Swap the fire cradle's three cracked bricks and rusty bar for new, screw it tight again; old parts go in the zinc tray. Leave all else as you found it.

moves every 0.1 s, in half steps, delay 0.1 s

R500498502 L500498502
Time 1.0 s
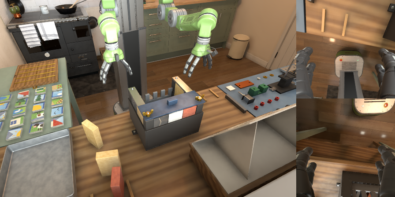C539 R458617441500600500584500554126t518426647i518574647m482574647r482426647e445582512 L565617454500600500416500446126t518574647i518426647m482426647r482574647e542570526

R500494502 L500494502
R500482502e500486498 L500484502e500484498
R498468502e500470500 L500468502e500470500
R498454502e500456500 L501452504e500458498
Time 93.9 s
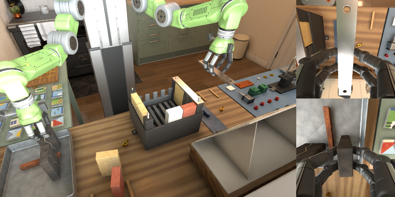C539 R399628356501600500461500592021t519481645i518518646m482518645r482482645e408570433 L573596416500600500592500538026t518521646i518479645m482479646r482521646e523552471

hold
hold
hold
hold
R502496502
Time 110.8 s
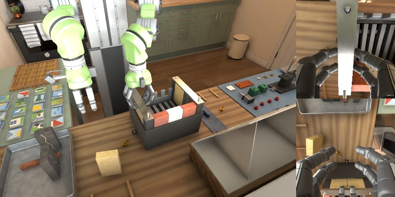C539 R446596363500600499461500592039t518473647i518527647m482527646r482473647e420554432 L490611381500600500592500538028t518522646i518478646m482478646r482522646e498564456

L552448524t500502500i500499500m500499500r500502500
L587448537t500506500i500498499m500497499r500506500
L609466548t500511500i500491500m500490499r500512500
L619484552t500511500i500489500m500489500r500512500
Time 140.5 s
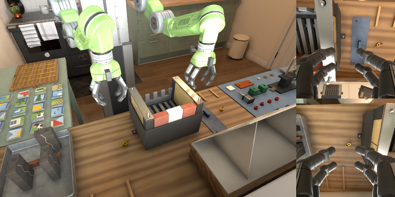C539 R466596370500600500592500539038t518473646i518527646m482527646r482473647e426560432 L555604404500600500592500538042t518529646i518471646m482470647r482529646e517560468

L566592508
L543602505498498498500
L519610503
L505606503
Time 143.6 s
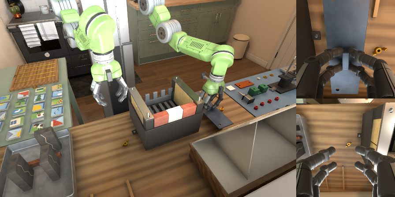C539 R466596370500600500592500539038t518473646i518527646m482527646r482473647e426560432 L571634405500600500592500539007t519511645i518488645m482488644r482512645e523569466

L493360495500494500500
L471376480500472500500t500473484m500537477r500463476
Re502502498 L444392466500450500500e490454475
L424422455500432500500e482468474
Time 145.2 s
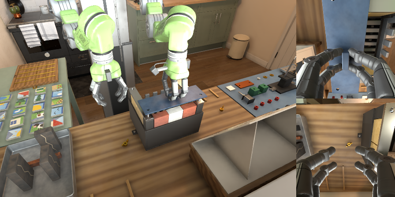C539 R466596370500600500592500539038t518473646i518527646m482527646r482473647e426560432 L522598376501600501463500593007t518511645i518488645m482489645r482512645e509558449

hold
Li501535477r501465477
hold
hold
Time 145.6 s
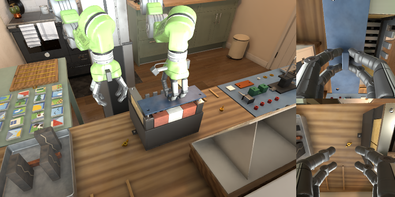C539 R466596370500600500592500539038t518473646i518527646m482527646r482473647e426560432 L522598376500600500462500592007t518511645i518488645m482489645r482512645e509558449

L500498502500502498500
L501502504
L501504504
L499504504
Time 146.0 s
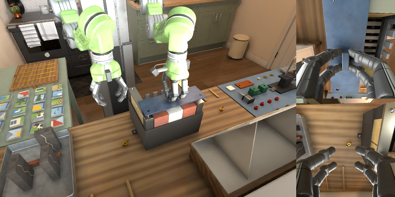C539 R466596370500600500592500539038t518473646i518527646m482527646r482473647e426560432 L523599376501600500462500593007t518511645i518488645m482489645r482512645e509559449

L498504502
L498504502
L498500502
hold
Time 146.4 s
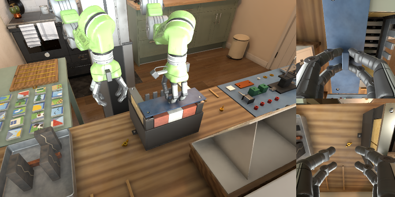C539 R466596370500600500592500539038t518473646i518527646m482527646r482473647e426560432 L523601376500600500462500593007t518511645i518488645m482489645r482512645e509560450

hold
L499500504
L499508504
L500512502
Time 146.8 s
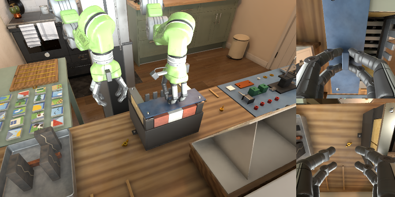C539 R466596370500600500592500539038t518473646i518527646m482527646r482473647e426560432 L522602376500600500462500593007t518511645i518488645m482489645r482512645e509560450

L500508502
hold
hold
L498494502
hold
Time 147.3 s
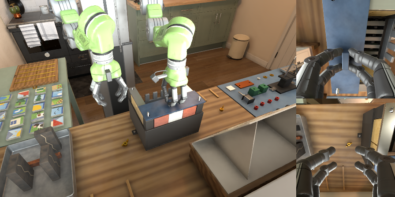C539 R466596370500600500592500539038t518473646i518527646m482527646r482473647e426560432 L523605376500600500462500593007t518511645i518488645m482489645r482512645e509562450

R498498502500496500500t500502500i500498500m500498500r500503500 L498500502t500480490i501528485m501527485r501472485
R502498498500476500500t500504500i500495500m500496500r500505500e502482498 Lt500493497i500510496m500510496r500490496e501502496
R505502493500454500500m500496500r500505500e502472498 Lt500501500i500499500m500500501r500501500e501504496
R509520491500436500500t500504500i500496500m500496500 Lt500501500i500499500m500499500
R509542491500426500500t500506498i500491497m500490497r500510497 L499494504t500501500i500499500m500499500r500501500
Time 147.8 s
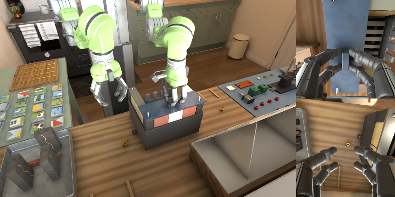C539 R466596369500600500585500553032t518476646i518523646m482524646r482477647e426557431 L523605376501600500462500593010t518513646i518487645m482487645r482513645e509562450

R508554489500422500500t500501500i500499500m500499500r500501500 L499460504t500502500i500499500m500498500r500501500
R508558489500422498500t500504499i500493498m500493498r500508498 L505424505t500505500i500496500m500495500r500505500
R509562491500422498500t500499502i500503502m500503502r500496502 L531412519500494500500t500506500i500494500m500494500r500506500
R509562491498422498500t500499501i500503501r500497501 L562432537500486500500t500505501i500495501r500505501
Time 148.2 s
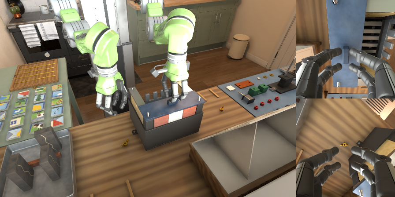C539 R468607367500600501545499589023t518480646i518519645m482519645r482482646e427559430 L523597376501600500463500593015t518516646i518485645m482485646r482515646e509559449

R509562491498422500500 L589480551500480500500r500503501
R510562488498422500500 L604524557500478500500t500502501i500498501m500498501r500502501
R510562488500422498500r500499500 L608554558502478500500
R510564488500422498500 L606566556502478500500
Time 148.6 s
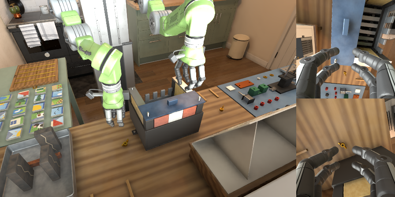C539 R470620364499600501491499600027t518479647i518521646m482521647r482479647e429562428 L539592385500600499451501587025t518521647i518479646m482479646r482520646e515557454

R508566489498422498500 L602568555502478500500
R506568489498424500500 L600568555500478498500
R505568491498432500500 L598566558500478498500
R505564493498444498500 L598568558500478498500
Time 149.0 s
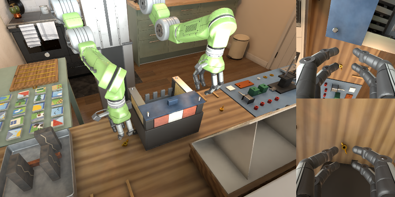C539 R472634361499600501439499580027t518479647i518521646m482521647r482479647e430564426 L561606396500600500438500579026t518521647i518479647m482478647r482521647e522565460

R502540498500466498500 L598570556500480498500
R500514500 L593576552500480498500
L586584547500480498500
L577592543500482498500
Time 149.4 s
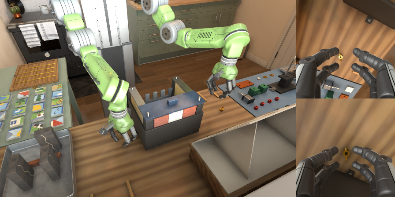C539 R473643360500600501420499560027t518479647i518521646m482521647r482479647e432565423 L581621407500600500427500569026t518521647i518479647m482478647r482521647e530570464

L558596534500488498500
L536590523500492498500
L516556510
L502520502
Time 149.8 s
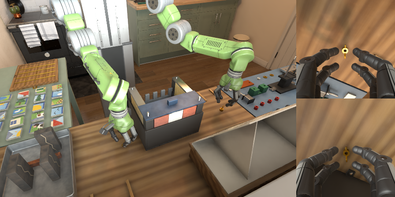C539 R473643360500600501421500561027t518479647i518521646m482521647r482479647e432565424 L594640415499600501421499561026t518521647i518479647m482478647r482521647e536570465

L496500501
hold
hold
hold
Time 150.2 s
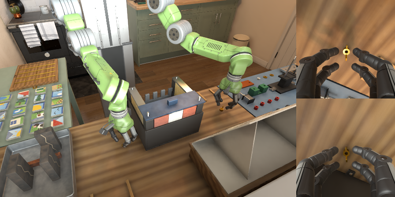C539 R473643360500600501421500561027t518479647i518521646m482521647r482479647e432565424 L595643415500600501420500561026t518521647i518479647m482478647r482521647e537570465

L498498498
R500500500
hold
hold
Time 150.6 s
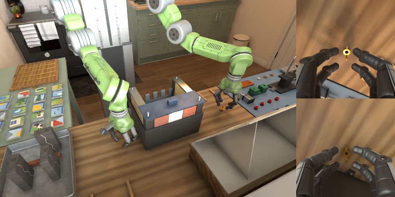C539 R474643360500600501421499561027t518479647i518521646m482521647r482479647e432565423 L595643414500600501421500561026t518521647i518479647m482478647r482521647e537570464

hold
R499526508498498500500t500505500i500495500m500495500r500505500 L494524503t500495500i500505500m500506500r500495500
R500548514498496500500 L492546501498502500500
R500540514t500505500m500494500r500505500 L492538501t500495500i500505500m500506500r500495500
R501512504t500505500i500495500m500494500r500505500 Lt500495500i500505500m500506500r500495500
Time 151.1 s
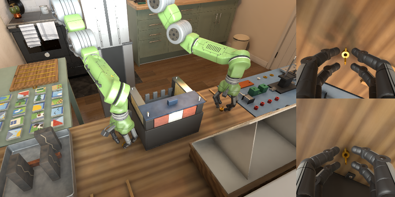C539 R474648362499600500420499560020t518482647i518518646m482518647r482482647e432566424 L594648415500600500421500561020t518518647i518482647m482482647r482518647e537570464

Rt500505500i500495500m500494500r500505500 Lt500495500i500505500m500506500r500495500
Rt500505500i500495500m500494500r500505500 L496498503t500495500i500505500m500506500r500495500
Rt500505500i500495500m500494500r500505500 Lt500495500i500505500m500506500r500495500
Rt500505500i500495500m500494500r500505500 Lt500495500i500505500m500506500r500495500
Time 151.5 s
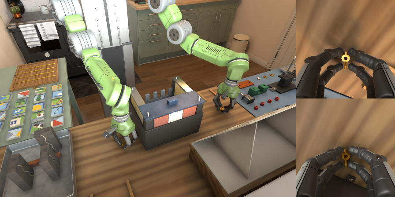C539 R474650362500600500420500559009t518488647i518513647m482511647r482487647e432567424 L594650414500600500421500561008t518512647i518487647m482489647r482513647e537570464

Rt500505500i500495500m500494500r500505500 Lt500495500i500505500m500506500r500495500
R498500500t500505500i500495500m500498500r500501500 Lt500495500i500506500m500502500r500499500
Rt500506497i500491496m500489495r500510495 Lt500489495i500517492m500518491r500483492
Rt500517490i500474485m500473483r500527484 Lt500478486i500532479m500533478r500467479
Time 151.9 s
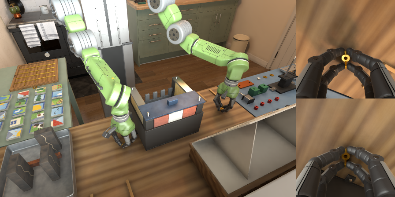C539 R474650362500600500420500560001t518493647i518510647m482508648r482490648e432567424 L594650414500600500421500561001t518508648i518491648m482492648r482510648e537570464

Rt501527481i500461471m500460470r500540471 Lt500470478i500542466m500542465r500457467
Rt501529480i500460469m500459467r500541469 Li500540468m500541467r500459468
R498496502t500528481 L498494500t500472480i500540469r500459469
R498486502r500540470 L498484502t500472481r500460470
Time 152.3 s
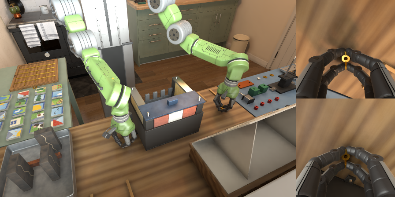C539 R474650362500600500420500560000t519495645i518508646m482506646r482493646e432567424 L594650414500600500421500561000t518506646i518493646m482495646r482508646e537570464

R498470502 L494470499
R498438500 L478444487500498500500
R498408500 L457420470500496500500
R498380500500498500500 L439406457500494500500
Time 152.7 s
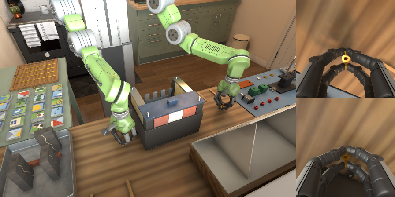C539 R474644362500600500420500559000t518495645i518508646m482506646r482493646e431566425 L593644413500600500421500561000t518506646i518493646m482495646r482508646e535571465

R502368502500488500500 L427402449500494500500
R518368499500458500500 L420400444500492500500
R534382499502428500500 L420400442500492502500
R546404497502404502500 L420402442502492502500
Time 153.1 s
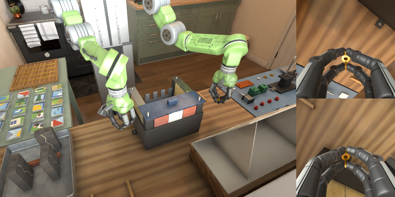C539 R475619362500600499413501549000t518495645i518508646m482506646r482493646e431559426 L579625404501600499418501558000t518506646i518493646m482495646r482508646e529571463

R550426498502394502500 L420404442502492502500
R553444500500390500500 L418406440500492502500
R551454500500390500500 L416414440500492502500
R549462501500390500500 L421444446500492502500
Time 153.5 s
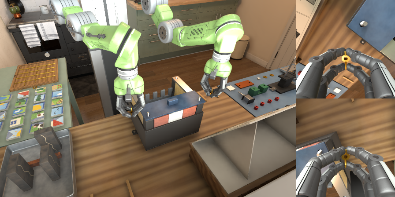C539 R486603361500600500402500480000t518495645i518508646m482506646r482493646e438548422 L563606391501600500415501553000t518506646i518493646m482495646r482508646e525565456

R548468499500392500500 L432476454500494500500
R544490499500402498500 L460496474
R536508500502420498500 L484498490
R521512503502452500500
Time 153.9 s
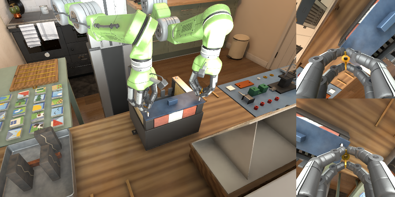C539 R496597361500600500442500418000t518495645i518508646m482506646r482493646e444540418 L550598382501600500413501549000t518506646i518493646m482495646r482508646e521561449

hold
hold
hold
R496498501498500498500
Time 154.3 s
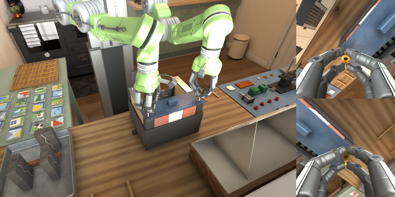C539 R499599361500600501461501408000t518495645i518508646m482506646r482493646e446539417 L550599382500600500413500549000t518506646i518493646m482495646r482508646e521561449

hold
R498502500 L500500502
R498506502 L500506502500500502500
R498510502 L500510502
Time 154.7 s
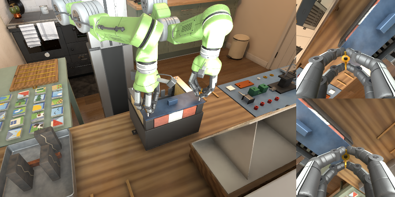C539 R499599361500600500461500408000t518495645i518508646m482506646r482493646e446539418 L550599382500600500413500549000t518506646i518493646m482495646r482508646e521561449

R498508502 L498508502
R496508503 L498506502
R496508503 L498506502
R496508503 L498504502
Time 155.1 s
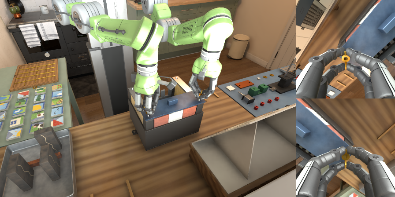C539 R499601361500600500461500408000t518495645i518508646m482506646r482493646e446540418 L550601382499600500413499549000t518506646i518493646m482495646r482508646e521562449

L498502502
hold
hold
hold
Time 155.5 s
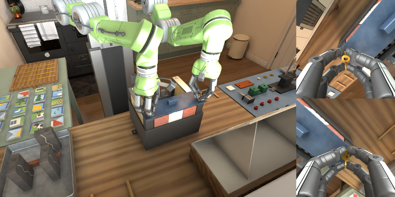C539 R499602361500600500461500408000t518495645i518508646m482506646r482493646e446541418 L550602382499600500413500549000t518506646i518493646m482495646r482508646e521563450

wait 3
Ri500460469r500539471
hold
hold
R498504500 L497502505
R498508500 L497506505
R498506500 L498506502
R498502500498508500500 L498504502500508500500i500540468m500540469
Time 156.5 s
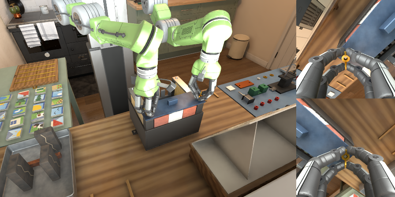C539 R499603361500600500461500408000t518494646i518507645m482505646r482492646e446541418 L550603382500600500413500549000t518506646i518493646m482494646r482507646e521563450

R498502500498550500500 L498502502500548500500
R498502500500596500500e504508497 L498500502500594500500e500496500
R498502500500622500500 L498500502502620500500
R498502500500626500500 L498500502502628500500
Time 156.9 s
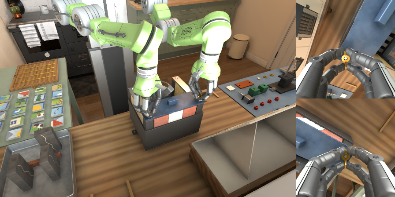C539 R499603361500600499433500426000t518494646i518507645m482505646r482492646e446543418 L550603382500600500433500574000t518506646i518493646m482494646r482508646e521563450

R498502500500628500500 L496500503500628500500
R498502500500628500500 L497500505500626500500
R498500500500628500500 L499500504500626500500
R498500500500628500500 L498500502502626500500
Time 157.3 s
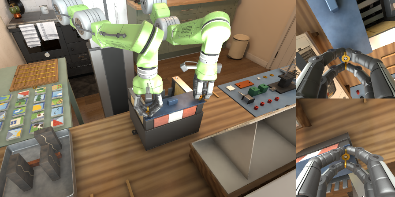C539 R499603361500600500400500505000t518494645i518507645m482506646r482493646e446546418 L550603382500600500516500599000t518506646i518493646m482494646r482507646e520561451

R498500500500628500500 L497500505502626500500
R500500500500628500500 L499500504500626500500
R500500500500628500500 L499500504500626500500
R498500500500626500500 L499500504500626500500
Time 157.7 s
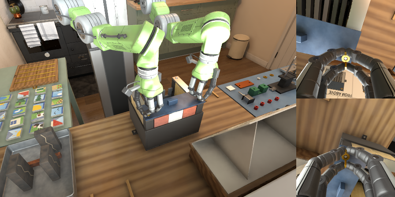C539 R499603361499600500442499581000t518495645i518508645m482506646r482493645e447550417 L550603382500600500587500549000t518506646i518493646m482495646r482508646e520558451

R498500500500626500500 L499500504502626500500
R498500498500628500500 L499500504500626500500
R498500500500628500500 L499500504500626500500
R498500500500618500500 L499498504500618500500
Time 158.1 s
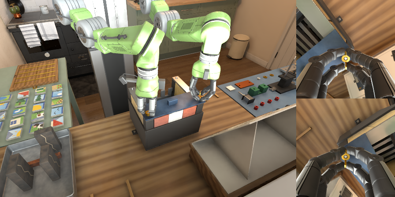C539 R499603361500600501516499599000t518495645i518508645m482506646r482493646e447553416 L550603382500600500596500473000t518506646i518493646m482495646r482508646e520555452

R498500500500576500500 L499498504500576500500
R498500500500532500500 L499500504500532498500
Le500478500
Re501500496 Le500480500
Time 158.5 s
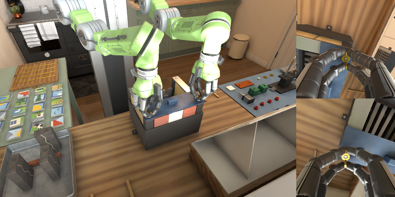C539 R499603361500600501574499567000t518495645i518508645m482506646r482493646e447555416 L550603382500600500559500419000t518506646i518493646m482495646r482508646e519553452

hold
hold
R500500500498498500500
hold
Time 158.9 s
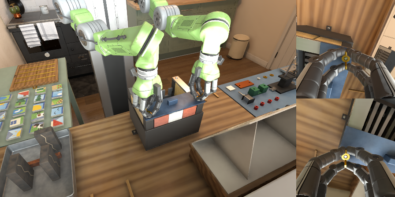C539 R499603361500600501575499566000t518495645i518508645m482506646r482493646e448555416 L550603382501600500558500418000t518506646i518493646m482495646r482508646e519551453

hold
Rt500521487i501468479m501468479r501531481 L499498504t500478487i500532478m500532479r500468479
R498496500t500508496i500488494m500488494r500512495 L499496504t500492496i500512494m500512494r500488494
R498488500t500499500i500500501m500500501r500500501 L499488504t500501500i500499500m500499500r500500501
R498478500500492500500t500499500i500501500m500501500r500499500 L498478502500490500500t500501500i500499500r500501500
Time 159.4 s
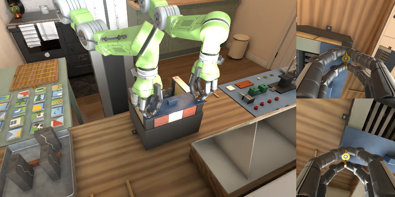C539 R499603361500600501575499566000t518494646i518509646m482507646r482492646e448555416 L550603382501600500558500418000t518507646i518493646m482494646r482509646e519551453

R498472500500454500500t500498499i500501499m500501499r500499499 L498472502500454500500t500501500i500498500m500498500
R498474502500412500500t500498500i500501499m500501499r500499499 L498472502500414500500t500501499i500498499m500499499r500501499
R497486505500390500500t500497500m500503499r500498499 L498484502500390500500t500502499i500497500m500498499r500502500
R496496503500386500500t500497501m500505500r500497500 L498494502500386500500m500495500r500503500
